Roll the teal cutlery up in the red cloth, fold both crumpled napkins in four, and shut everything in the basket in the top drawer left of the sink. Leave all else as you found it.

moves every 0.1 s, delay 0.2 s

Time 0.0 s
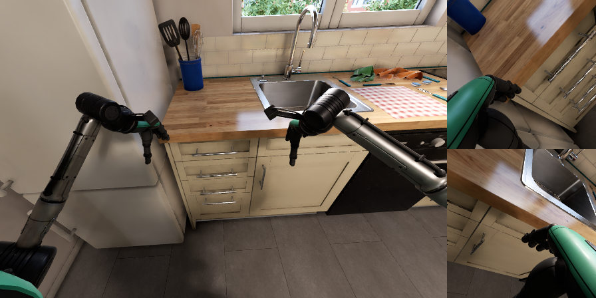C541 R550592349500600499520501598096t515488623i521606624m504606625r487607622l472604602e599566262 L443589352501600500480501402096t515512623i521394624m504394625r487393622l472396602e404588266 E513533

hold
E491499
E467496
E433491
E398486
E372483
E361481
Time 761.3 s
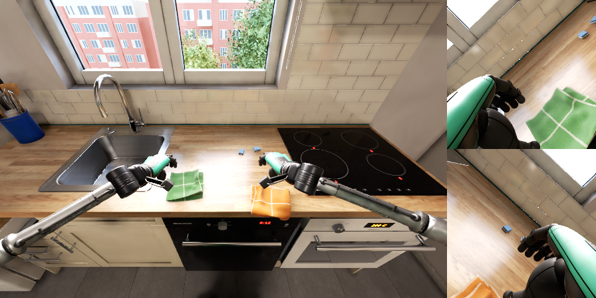C540 R539620356492594533479466592061t515509624i521584625m504585626r487585622l473587610e611571262 L449619355506594534482535408061t515491625i521415626m504415626r488416622l472413609e387579249 E500539

hold
hold
hold
hold
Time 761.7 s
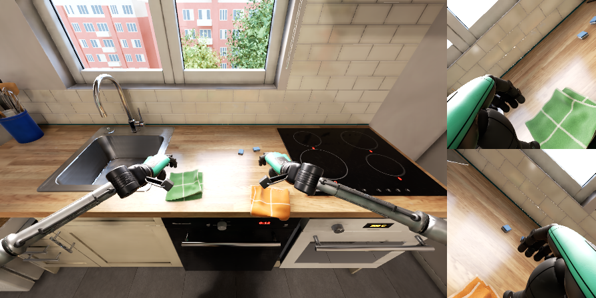C540 R540620356492594533479466592061t515509624i521584625m504585626r487585622l473587610e613571262 L450620355507594534482535408061t515491625i521415626m504415626r488416622l472413609e389579249 E500539

R501501496501501500500 L502500499t500506500i500494500m500494500r500493500l500495499
R501502491503502500500 L502502497499499500500t500511500i500489500m500489500r500488500l500491497
R503504484506503501500 L503504494499498500500t500516500i500484500m500484500r500486499l500488496
R505505478508504501500 L505504492498497500500t500516498i500485498m500484499r500488500l500488495
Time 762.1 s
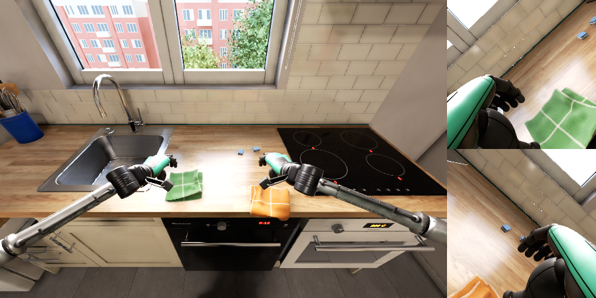C540 R539620355492594534479465591061t515509624i521584625m504585626r487585622l473587610e612571261 L450620355507594534482535408067t515494625i521412626m504412626r488412622l472410608e388579249 E500539

R506507473510505501500 L508505490498496501500r500492500l500492496
R506507471511505502500 L508505490498495501500r500494500
R506508470511506502500 L508507490498495501500r500496500
R506508470511506501500 L507506490498496500500
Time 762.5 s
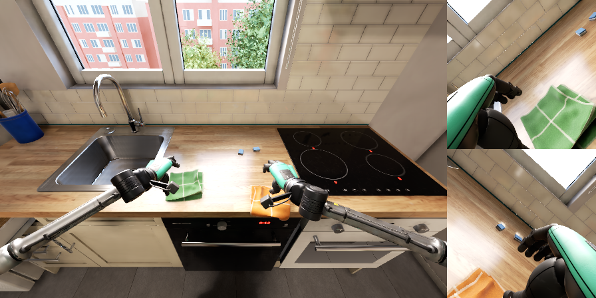C540 R542622347493589545485454588061t515509624i521584625m504585626r487585622l473587610e615573254 L452622351504595532487532406096t515511623i521398626m504395625r488397622l472397603e390581249 E500539

R505509471511506501500 L507507490497496500500
R505510472511506501500 L507507490497496500500
R505514475512505501500e497509484 L508509491497495500500
R504519479513505501500e494512487 L508512491497495501500
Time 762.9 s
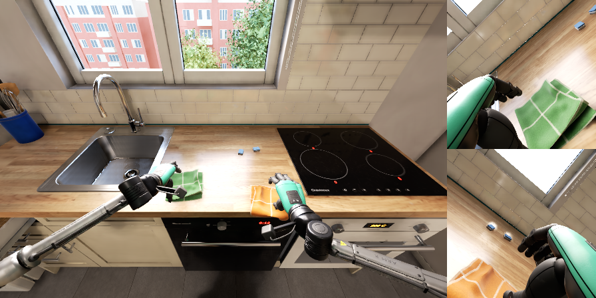C540 R544625335496581559493441580061t515509624i521584625m504585626r487585622l473587610e617576243 L455625347503596529493529405096t515512623i520399626m504394625r488393622l473398603e392585248 E500539

R504524482514505501500 L508514491497494501500
R503526484514505500500 L507516492496494500500
R502526487512504500500 L507517493496494500500
R501523491510504500500 L506517494497495500500
